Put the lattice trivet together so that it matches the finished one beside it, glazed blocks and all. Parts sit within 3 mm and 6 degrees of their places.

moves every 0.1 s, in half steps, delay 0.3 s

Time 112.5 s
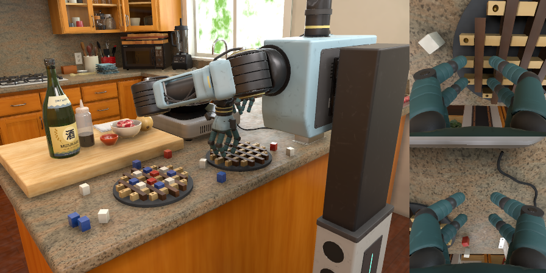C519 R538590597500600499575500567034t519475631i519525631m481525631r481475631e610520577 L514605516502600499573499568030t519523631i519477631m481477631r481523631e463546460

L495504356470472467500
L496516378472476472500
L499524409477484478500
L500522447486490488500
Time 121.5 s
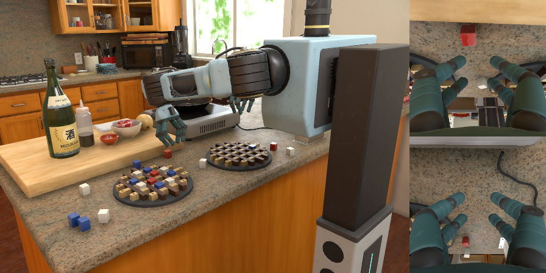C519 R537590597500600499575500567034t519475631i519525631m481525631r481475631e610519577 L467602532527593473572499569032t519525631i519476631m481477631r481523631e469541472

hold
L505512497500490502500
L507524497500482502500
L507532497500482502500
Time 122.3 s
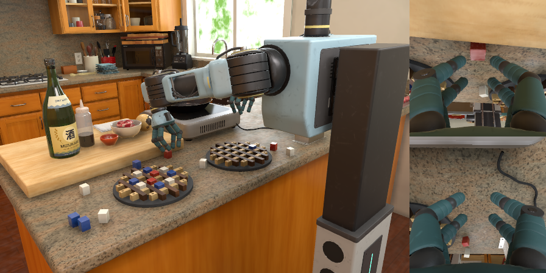C519 R538590597500600499575500567034t519475631i519525631m481525631r481475631e610519577 L464608532528593475567500575032t519525631i519476631m481477631r481523631e470543473

hold
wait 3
L503498494
hold
hold
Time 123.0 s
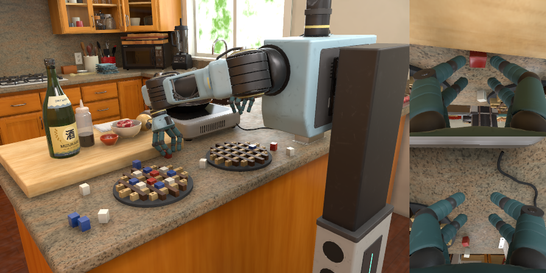C519 R538590597500600499575500567034t519475631i519525631m481525631r481475631e610519577 L465611532528593475565500576032t519525631i519476631m481477631r481523631e470545473

hold
Lt500495500i500505500m500504500r500495500
hold
Lt500495500i500505500
Lt500495500i500505500m500504500r500495500
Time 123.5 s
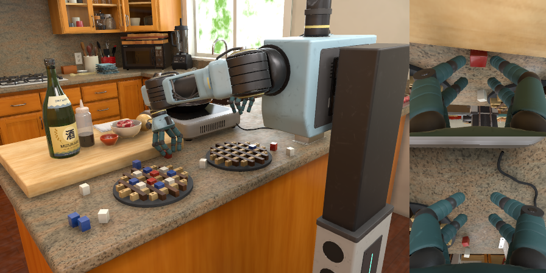C519 R538590597500600499575500567034t519475631i519525631m481525631r481475631e610519577 L465611532528593476565500576032t519524631i519476631m481477631r481523631e470545473

Lt500496500i500504500m500504500
Lt500497499i500506498m500505499r500495498
Lt500491496i500515494m500513495r500487494
Lt500486494i500522490m500519491r500480491
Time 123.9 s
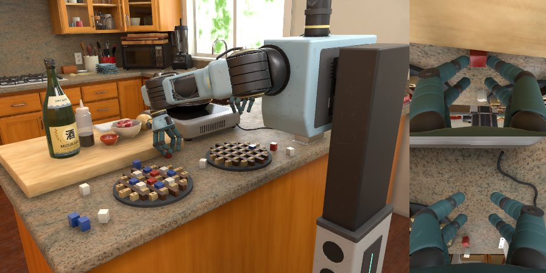C519 R538590597500600499575500567034t519475631i519525631m481525631r481475631e610519577 L465611532528593475565500576021t519518631i519481631m481481631r481518631e470545473

L500496498t500488495i500520491m500515493r500484493
L500488498t500487495i500521491m500510496r500490496
L505474497t500488496i500520492m500507498r500493498
L525452492t500489496i500519493m500506498r500494498
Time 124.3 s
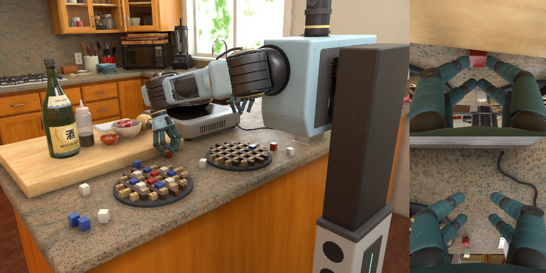C519 R538590597500600499575500567034t519475631i519525631m481525631r481475631e610519577 L465611532528593475565500576017t519516630i519483631m481493626r481505626e470545473

L552434488502502500500i500518493r500495498
L592440479500504500500t500490497i500516494m500505498r500496498
L625456474500506500500t500491497i500515494m500503498r500497498
L650474470498506500500t500492498i500514495m500502499r500498499
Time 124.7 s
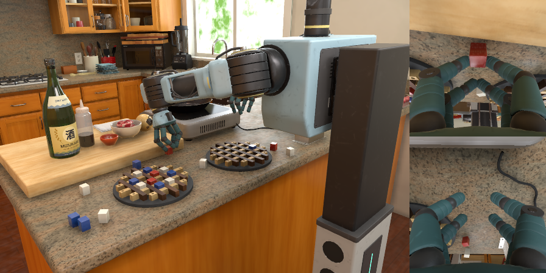C519 R538590597501600499575500567034t519475631i519525631m481525631r481475631e610519577 L467605532528593476565500576017t519516630i519483631m481493627r481505627e469543471

L658484469500506498500i500513495m500501499r500499499
L660486469498508498500t500493498m500501500r500499500
L660488469499508496500i500512496m500501500
L660490469499508496500i500511496m500501500r500500501
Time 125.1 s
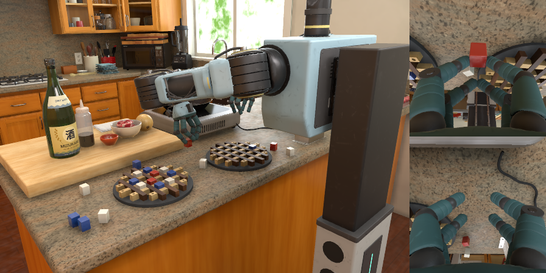C519 R538590597501600499575500567034t519475631i519525631m481525631r481475631e610519577 L484598529526593475567501574017t519517630i519483631m481493627r481506627e464542466

L654498470t500493498m500499500
L625516476500504498500t500494498i500510497r500501500
L592534481500504498500r500501500
L550532489t500495498i500509497m500499500r500502500
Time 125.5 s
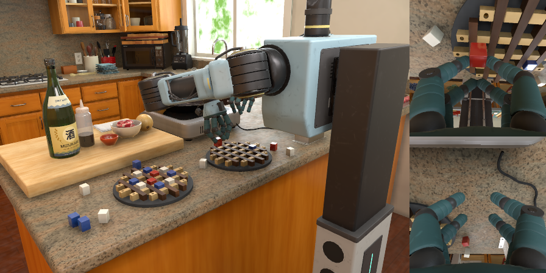C519 R538590597501600499575500567034t519475631i519525631m481525631r481475631e610519577 L515596523526593474571500570017t519517631i519483631m481492628r481507628e466544468

L523518493
Lt500494498i500510496r500501500
Lt500493498i500512496m500502500r500498499
Lt500492498i500514495m500504499r500496499
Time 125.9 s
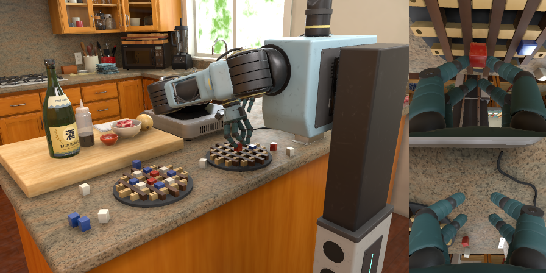C519 R538590597500600499575500567034t519475631i519525631m481525631r481475631e610520577 L530601520525593473572500569018t519517631i519483631m481491628r481508628e471548473

Lt500491497r500495498
L500502498502498502500r500497499
L502508498503496507500t500493498i500512496m500501500r500499500
L502512498i500511496m500499500r500501500
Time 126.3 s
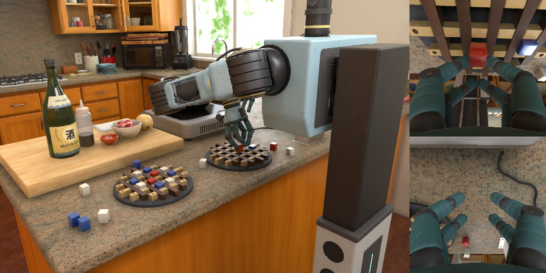C519 R538590597500600499575500567034t519475631i519525631m481525631r481475631e610520577 L530601520526593473572500569017t519517631i519483631m481492628r481507628e471549473

L503512496t500494498i500510496
L501512496t500495498i500509497m500498500r500502500
L501512496
L500514498
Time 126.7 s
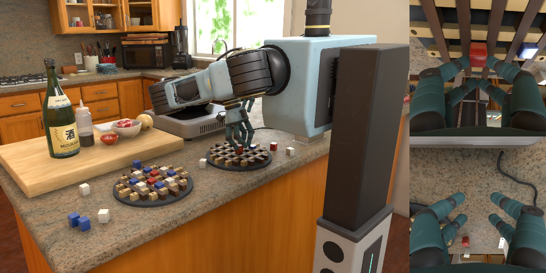C519 R538590597500600499575500567034t519475631i519525631m481525631r481475631e610519577 L531603520524594475571501570018t519517631i519483631m481492628r481507628e472549473

L500514498t500492497i500512495m500503499r500497499
L500514498t500491497i500515494m500505498r500495498
L500510498t500490497i500516494m500506498r500494498
L501506496
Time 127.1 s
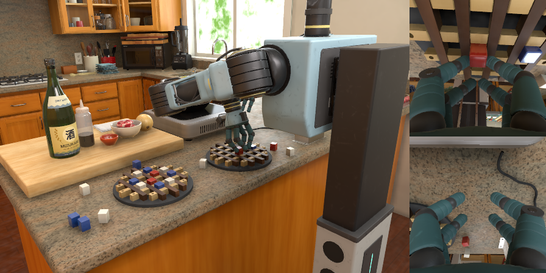C519 R538590597500600499575500567034t519475631i519525631m481525631r481475631e610519577 L531605520524594475571501570018t519517631i519483631m481490628r481508628e472550473

Lt500491497i500515494r500497499
Li500514495m500502499r500498499
Lt500492498i500513496m500501500r500499500
Lt500493498i500512496
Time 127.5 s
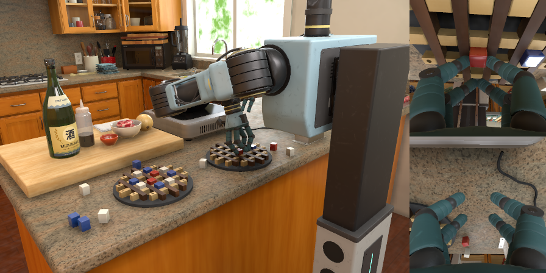C519 R538590597500600499575500567034t519475631i519525631m481525631r481475631e610519577 L531607520524594475571501570017t519517630i519483631m481493627r481506627e472550473

L498500498t500496499i500507498m500501500r500499500
Lt500499500i500501500m500501500r500499500
L498498498t500502500i500498500m500499500r500502500
L500496498t500504500i500496500m500496500r500504500
L500488498t500507500i500494500m500490501r500511501
L501470496t500507500i500494500m500488502r500513502
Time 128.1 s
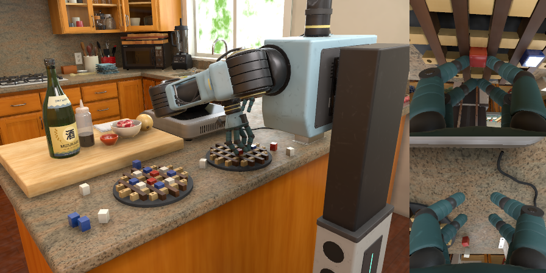C519 R538590597500600499575500567034t519475631i519525631m481525631r481475631e610520577 L531607520524594475571501570019t518517631i519482631m481492628r481507628e472550473

L494450489t500503500i500496500m500489502r500512502
L479432475502494500500i500499500m500492502r500508502
L454430453502488502500r500505501
L424442426502480502500m500497501r500503501
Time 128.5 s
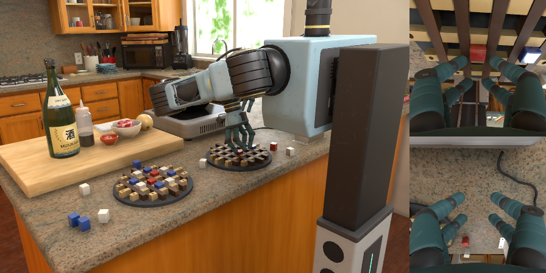C519 R538590597500600499575500567034t519475631i519525631m481525631r481475631e610520577 L531604520524594475571501570032t518524631i519477631m481483629r481517629e472550473

L401460404500474502500
L391472391500472500500
L389478387500470500500m500499500
L389482387500470500500r500501500
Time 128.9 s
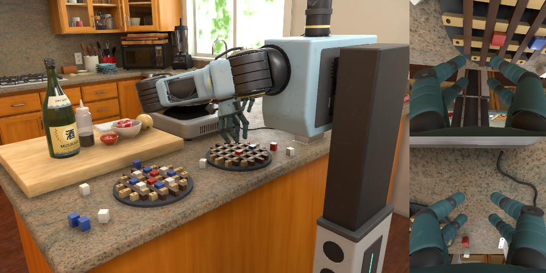C519 R538590597500600499575500567034t519475631i519525631m481525631r481475631e610520577 L522593512525595479565500576032t518524631i519476631m481477631r481523631e465545465

L389486389498470500500
L389490389498472500500
L387496388498472500500
L387502388498470500500
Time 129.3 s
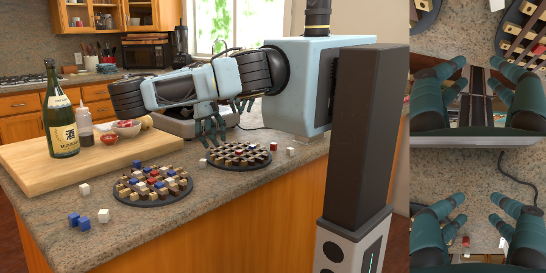C519 R537590597501600499575500567034t519475631i519525631m481525631r481475631e610520577 L505589496528595484552499585032t518524631i519476631m481476631r481523631e455541436

L387508388498470500500
L389514389498470500500
L389520389498470500500
L389526389498470500500
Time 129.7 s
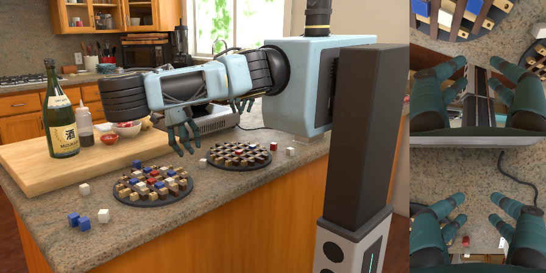C519 R537590596501600499575500567034t519475631i519525631m481525631r481475631e610520577 L483589475531594490534498594032t518524631i519476631m481476631r481524631e459534407

L391532391498472498500
L391534391498472498500e532486462
L391536391498472498500
L391536389498470498500
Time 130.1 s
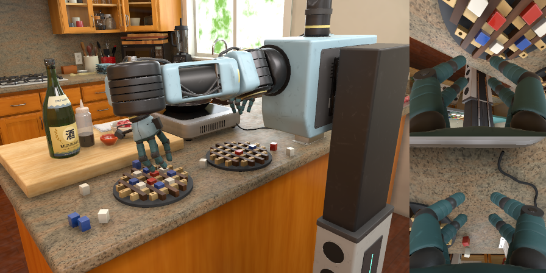C519 R537590596500600499575500567034t519475631i519525631m481525631r481475631e610520577 L466592459534594495519498598032t518524631i519476631m481476631r481524631e469527389

L402540399496474497500
L421544418496478499500
L447540446498486500500
L474526470
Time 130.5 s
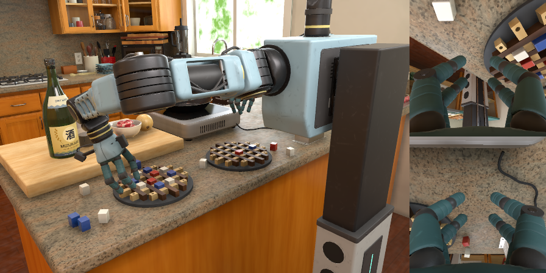C519 R537590596501600499575500567034t519475631i519525631m481525631r481475631e610520577 L444598438537593502499498600032t518524631i519476631m481476631r481524631e474525384

hold
L501502496
hold
hold
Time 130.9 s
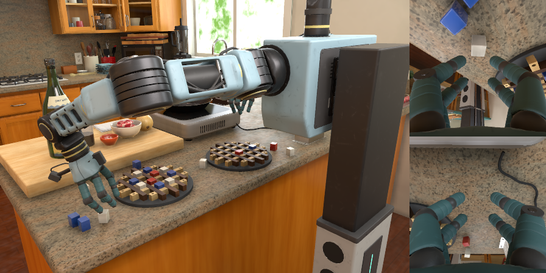C519 R537590596501600500575500567034t519475631i519525631m481525631r481475631e610520577 L435604430538592504491499600032t518524631i519476631m481476631r481524631e472526385

L504510501498506502500
L506522503498512502500
L506530503498514502500
L504530503
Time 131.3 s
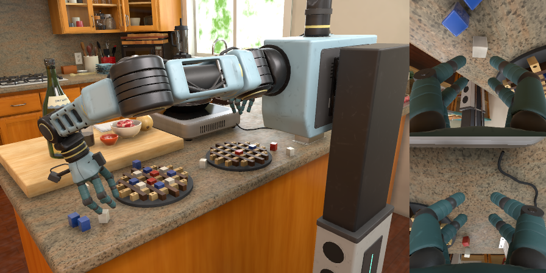C519 R537590596501600500575500567034t519475631i519525631m481525631r481475631e610520577 L435605429538593504491499600032t518524631i519476631m481476631r481524631e472526385

L504520501
hold
hold
hold
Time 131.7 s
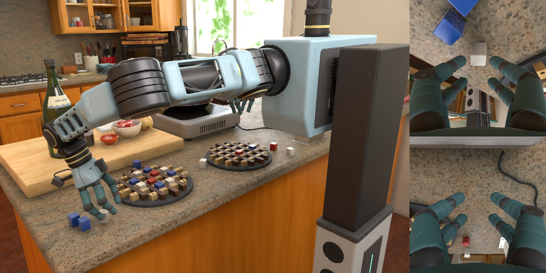C519 R537590596501600499575500567034t519475631i519525631m481525631r481475631e610520577 L435610430537593500498500600032t518524631i519476631m481476631r481524631e471527387

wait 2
L504498503
hold
L504498503
hold
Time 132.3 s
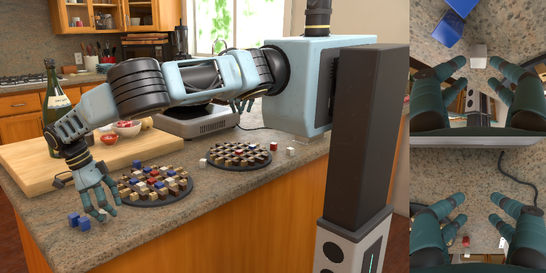C519 R537590596501600500575500567034t519475631i519525631m481525631r481475631e610520577 L435611430537593500498500600032t518524631i519476631m481476631r481524631e471527387

hold
Lt500495500i500505500m500504500r500496500
hold
Li500505500m500504500r500496500
Lt500495500i500505500m500504500r500496500
Lm500504500r500496500
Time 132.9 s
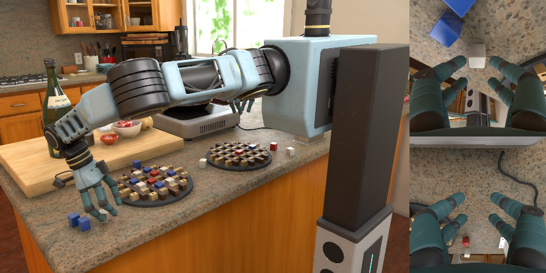C519 R537590596501600500575500567034t519475631i519525631m481525631r481475631e610520577 L435611430537593500498500600030t518523631i519477631m481477631r481524631e471528387

Lt501500500i500501500m500501500r500500501
Lt500495498i500510496m500508497r500492497
Lt500489496i500519492m500516494r500484494
L504492501t500486494i500523490m500520491r500480491
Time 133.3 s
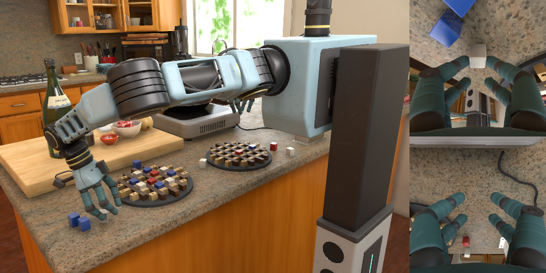C519 R537590596501600500575500567034t519475631i519525631m481525631r481475631e610520577 L435611430537593500498500600020t519518631i519482632m481482631r481518631e471528387

L504482501m500515493
L511462508500502500500t500486495m500509496r500491496
L525438524500506500500t500487496i500520492m500506498r500493498
L549428552500512502500t500488496i500519492r500494498
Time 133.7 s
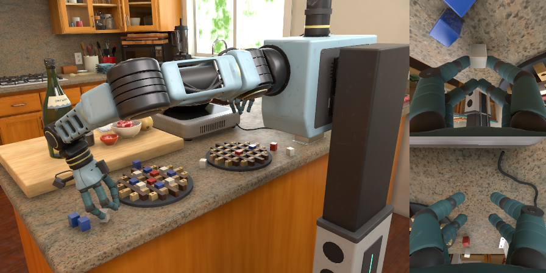C519 R537590596501600500575500567034t519475631i519525631m481525631r481475631e610520577 L436610430537593500498500600017t519517630i519484631m481494626r481506626e471527387

L575436582502518502500i500518493m500505498r500495498
L596452603502522502500t500490497i500516494m500503499r500497499
L606464615502524502500t500491497i500514495m500501499r500499499
L610470617500526500500t500493498i500513496m500500501r500501500
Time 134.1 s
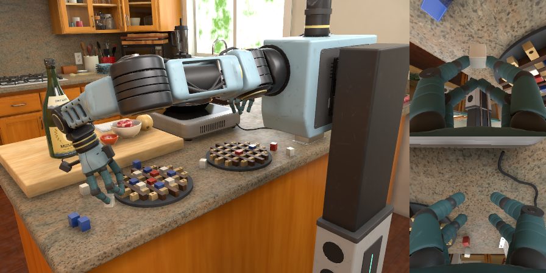C519 R537590596501600500575500567034t519475631i519525631m481525631r481475631e610520577 L440600436536593499503500600017t519516630i519483631m481494627r481506627e472526385

L610472617500526500500i500512496m500499500r500501500
L612474618502526500500t500494499i500511497m500498501r500502501
L612478620502526500500e442532589
L612482620502524500500i501510497m500498501r500502501e444534607
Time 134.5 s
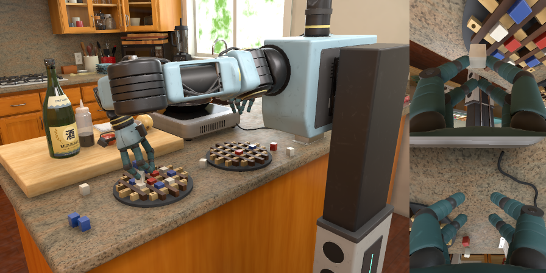C519 R537590596501600499575500567034t519475631i519525631m481525631r481475631e610520577 L458594455534594493517501598017t519517631i519483631m481493628r481507627e470527388

L612486620502526500500t500495498i501508497m500497501r500503501
L612492620500526498500t499496498i501507497m500496501r500504501
L614496620500526498500t499497498i501505498m500495501r500505501
L614500620500524498500t500497499i501506498
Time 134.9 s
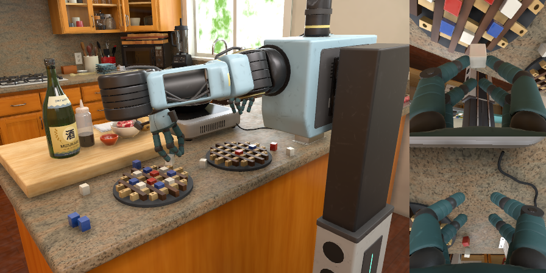C519 R537590596501600500575500567034t519475631i519525631m481525631r481475631e610520577 L477590475532594488532501595018t519517631i519483631m481491628r481509628e461532402

L614506618502524498500t500494498i501510497m500502499r500498499
L614512618502526498500t500490497i501515495m500509497r500491497
L614516618502526498500t500487495i501520492m500513495r500486495
L612520618500526498500i501519492r500489496
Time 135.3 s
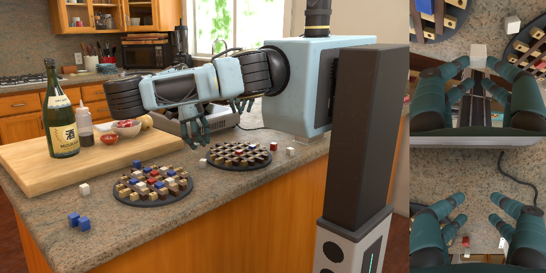C519 R537590597501600500575500567034t519475631i519525631m481525631r481475631e610520577 L496590496530594483547501588019t518518631i519483631m481487629r481513629e455539429

L612522618500524498500t500489496i501517493m500505498r500495498
L612524618502524498500t500491497i501515494m500502499r500499499
L612524616503524496500t500492498i501513495m500501500r500501500
L600528604503522496500t500493498i501512496m500499501r500501501
